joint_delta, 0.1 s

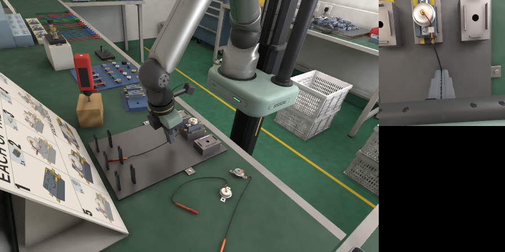R joints -28 41 -11 104 15 50 6, 471 171 42, -24 0 -97, -3 100 0, 0. Torso joints 464. Base. Camera 772 632 503, -50 -63 -60, -82 57 8

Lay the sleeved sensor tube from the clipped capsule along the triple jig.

R500500500500500500500499
